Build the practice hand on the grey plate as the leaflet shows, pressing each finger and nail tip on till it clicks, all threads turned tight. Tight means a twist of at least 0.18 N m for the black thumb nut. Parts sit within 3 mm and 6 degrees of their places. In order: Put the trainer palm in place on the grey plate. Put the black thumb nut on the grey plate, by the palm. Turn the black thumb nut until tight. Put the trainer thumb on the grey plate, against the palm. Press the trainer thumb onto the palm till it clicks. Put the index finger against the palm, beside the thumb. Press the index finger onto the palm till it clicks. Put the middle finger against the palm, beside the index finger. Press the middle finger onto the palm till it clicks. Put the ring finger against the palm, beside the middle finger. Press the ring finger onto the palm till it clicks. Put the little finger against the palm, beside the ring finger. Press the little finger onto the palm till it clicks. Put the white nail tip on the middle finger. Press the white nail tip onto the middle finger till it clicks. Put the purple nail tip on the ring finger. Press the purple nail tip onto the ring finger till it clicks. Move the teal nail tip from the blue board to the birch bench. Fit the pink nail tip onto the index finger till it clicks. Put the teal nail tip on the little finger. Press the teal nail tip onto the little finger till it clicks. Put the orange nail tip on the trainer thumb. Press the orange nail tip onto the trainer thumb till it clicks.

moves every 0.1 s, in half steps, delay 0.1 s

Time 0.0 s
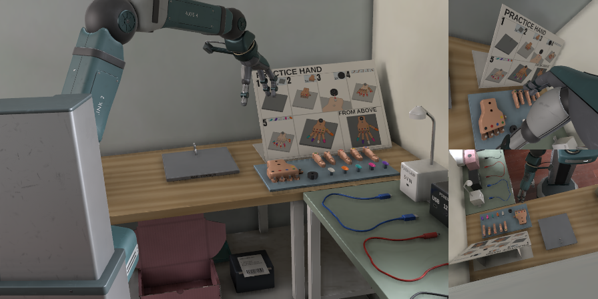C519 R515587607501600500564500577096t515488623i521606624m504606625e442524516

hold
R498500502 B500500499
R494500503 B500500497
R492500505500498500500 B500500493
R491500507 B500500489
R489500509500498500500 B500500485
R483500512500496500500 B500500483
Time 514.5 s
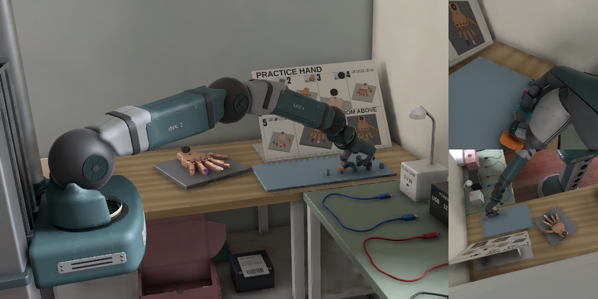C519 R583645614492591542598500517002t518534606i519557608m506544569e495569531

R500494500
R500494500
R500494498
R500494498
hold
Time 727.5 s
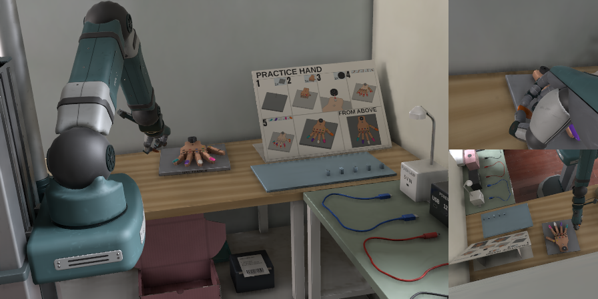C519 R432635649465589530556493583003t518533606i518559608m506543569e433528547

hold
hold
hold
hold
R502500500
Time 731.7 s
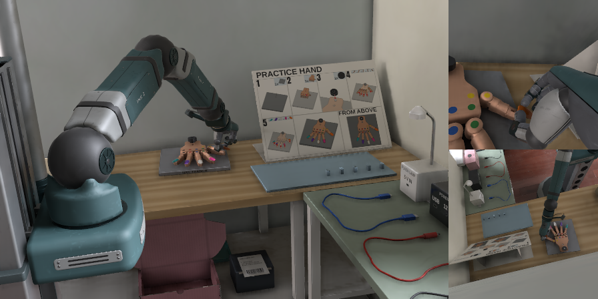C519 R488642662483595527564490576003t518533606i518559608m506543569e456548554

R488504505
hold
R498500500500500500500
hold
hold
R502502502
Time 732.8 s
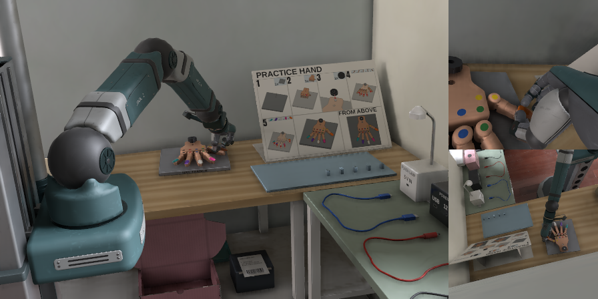C519 R486643663482594528564490576003t518533606i518559608m506543569e455550555

hold
R500500500
hold
hold
R500502498
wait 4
R500502500
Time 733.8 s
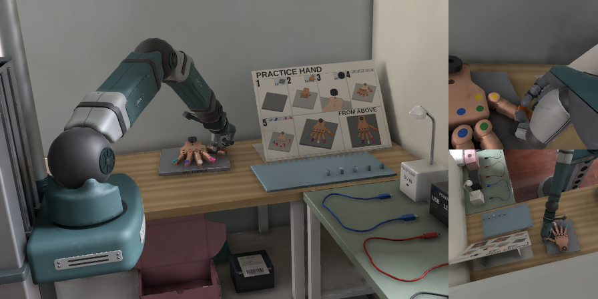C519 R486643663482594528564490576003t518533606i518559608m506543569e455550554

hold
hold
R500502500
hold
hold
R500504500
hold
R500506500
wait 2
R500508500
hold
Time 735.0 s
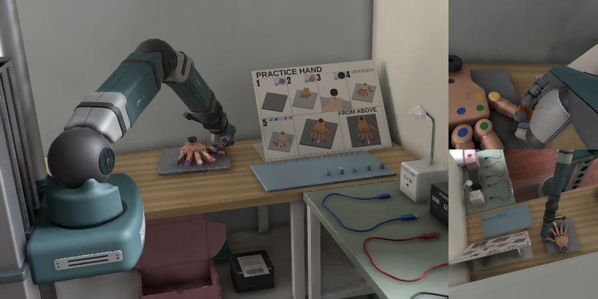C519 R486644663482594528564490576003t518533606i518559607m506543569e455550555

R498510500
R498512500
hold
hold
R500510498
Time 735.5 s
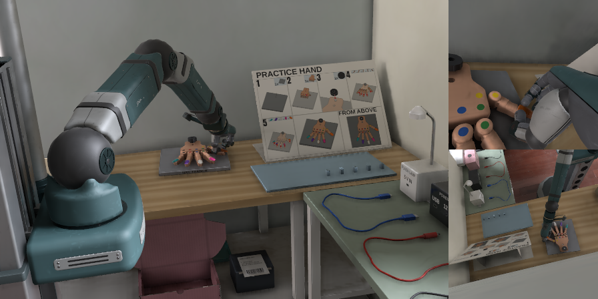C519 R486644663482594528564489576003t518533606i518559607m506543569e455550555

R500512498
R500514498
R500516498
hold
hold
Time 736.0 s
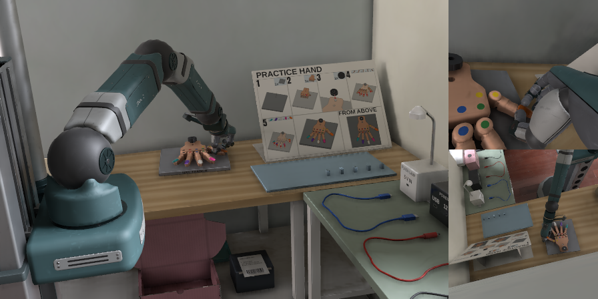C519 R486644663482594528564489576003t519534605i518560607m506543569e455551555

R500510500
R500506500
R500504500
R500502500
R500500500
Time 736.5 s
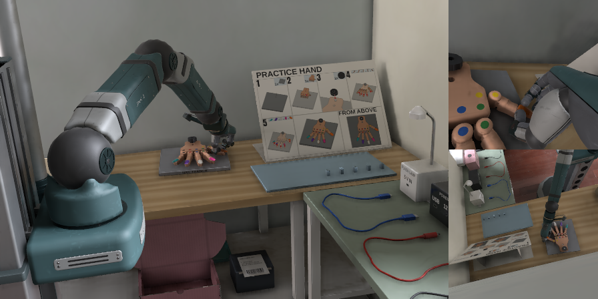C519 R486644663482594528564490576003t519534605i518559607m506543569e455550555

hold
R500500500
hold
hold
Ri500499500
Ri500501500
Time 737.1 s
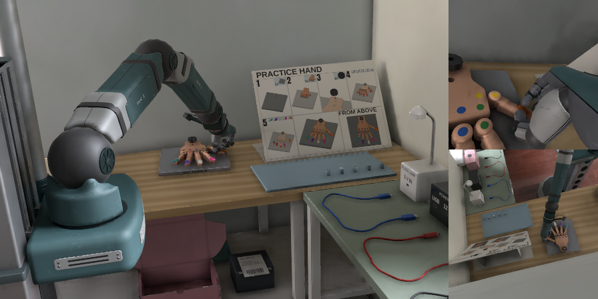C519 R486644663482594528564490576003t519533606i518559608m506543569e455550555

Rt500498500i500502500
R500500500t500495502i499505500
Rt500495500
Rt500497500i500504500m500500501
Ri500502500m500500503
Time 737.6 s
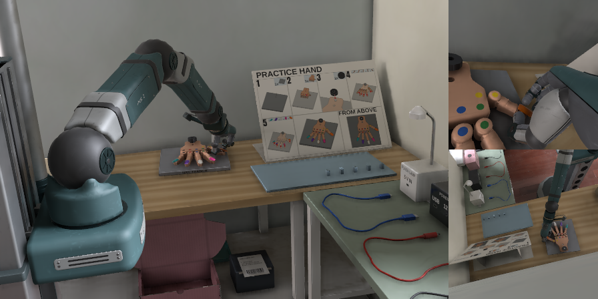C519 R486644663482594528564490576010t519529606i518564608m506543569e455550555

Rt499500500m500500504
hold
Rm500500502
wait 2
R500494500
R500490500
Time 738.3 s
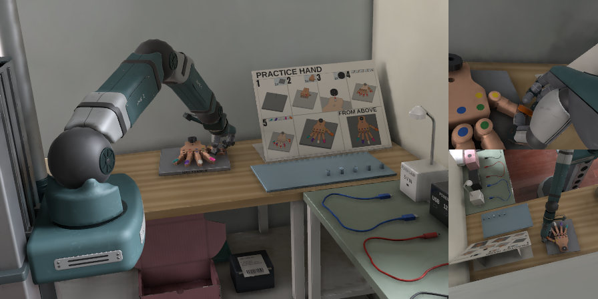C519 R486644663482594528564490576011t518529606i518565608m506543574e455550555

R498488498
R498490496
R495494492
R493498489
R493502489
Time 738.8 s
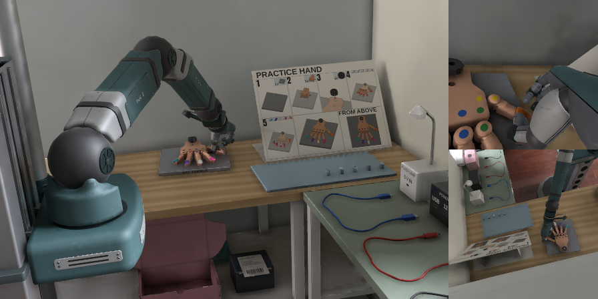C519 R486642662482594528564490576011t518529606i518565608m506543574e455547554

R495502492
R498504496
hold
hold
hold
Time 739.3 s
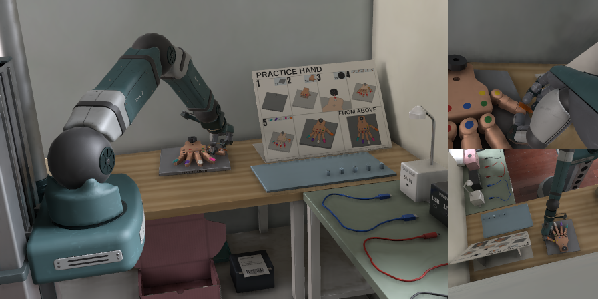C519 R485642661482594528564490576011t518529606i518565608m506543574e455547554

R498502500
hold
R498502498
R500502498
R500502498
hold
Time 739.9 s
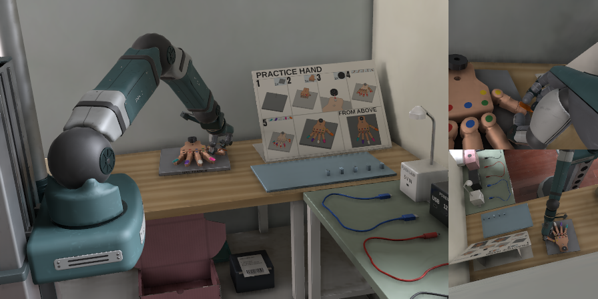C519 R485643661482594528564490576011t518529606i518565608m506543574e455547554

hold
hold
Ri499500500
hold
hold
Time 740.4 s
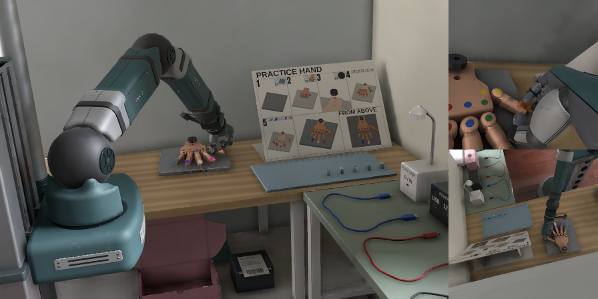C519 R485643661482594528564490576011t518529606i517565607m506543574e455547554

R498502498
hold
R496502498
Ri500500501
hold
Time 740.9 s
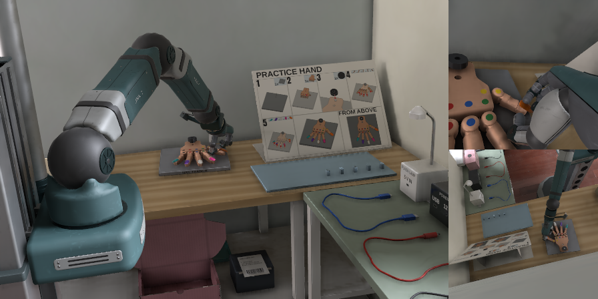C519 R484643660482594528564490576011t518529606i517566607m506543574e454546553

hold
hold
R498504502i499501501
R496506502
hold
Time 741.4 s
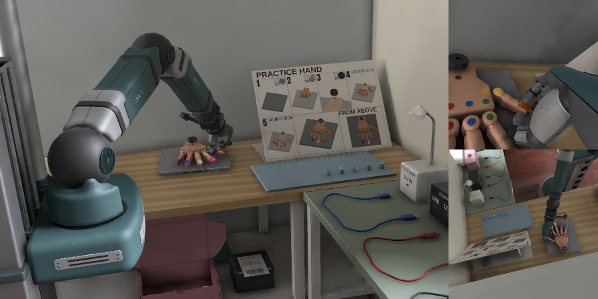C519 R484643660482594528564490576011t518529606i517565607m506543574e454547554

R496508500498500500500
R498510500
Ri499501502
hold
hold
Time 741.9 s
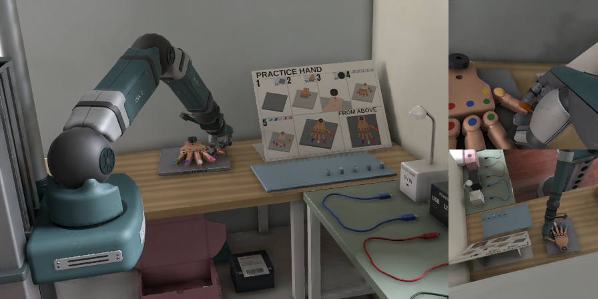C519 R484643661482594528564490577011t518529606i518565607m506543574e454547554

hold
hold
R498510500
R498512500
R498514500
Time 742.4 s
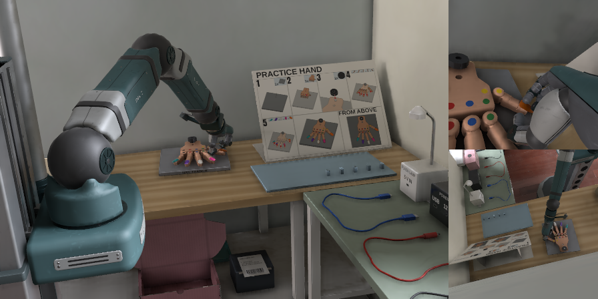C519 R484643660482594528564490576010t518529606i518565607m506543574e455547554

Ri499502503
hold
hold
R496514500i499503503
R494516501
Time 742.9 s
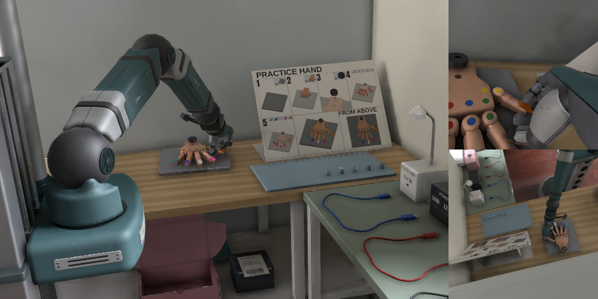C519 R484643661482594528564489576010t518529606i518565607m506543574e455547554

hold
R494518501i499503504
Rt500499501
Ri499503503
Rt501498501
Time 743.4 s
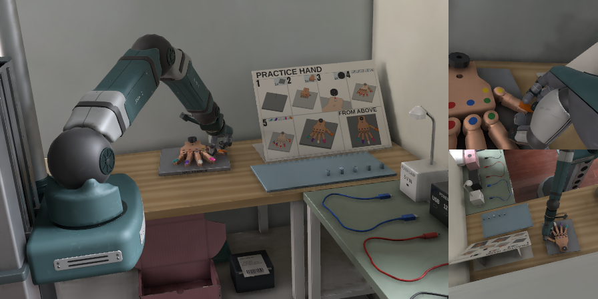C519 R484644661482594528564490577010t517530606i517565608m506543574e454547554

R498518500500500500500
Rt501497501i499504502
hold
R498516500
R500508498
R504500498t502496502
R506492499t503495502
R510484497
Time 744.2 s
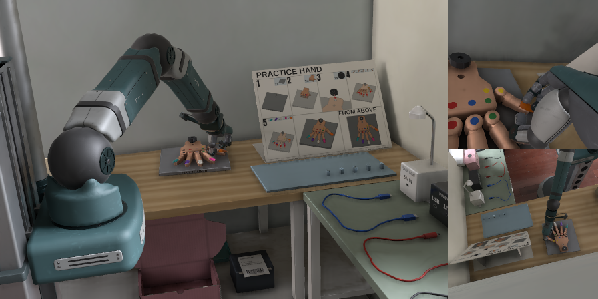C519 R484643661481594527563490577011t517529607i517568609m506543574e454547554

R520480494500502498500i500498499
R529480491t499501499i500497498
R533484489500502496500t499502499i501497498
R531488489
R525492490500502498500
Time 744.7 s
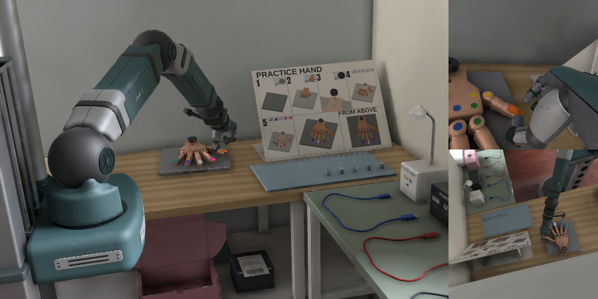C519 R489639659484595527564489576013t518527607i517566608m506543574e456544552

R517496492498500498500
R510498495
R504500498
hold
hold
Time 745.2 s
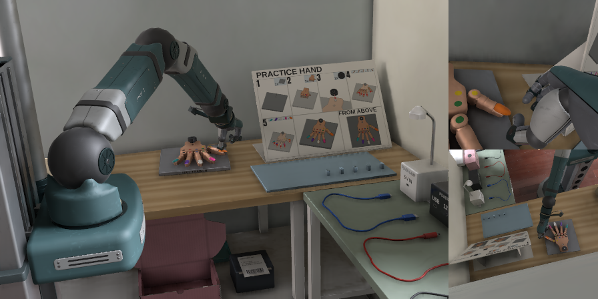C519 R492638658485595526564489576012t518528607i518566608m506543574e457544551

hold
R497488494t499493500i499507500
R495476486t497485505i497518507
R492460479502500498500t498481513i498526517
R491452471502498498500t499474516i499530514
R487444461502498496500t500474511
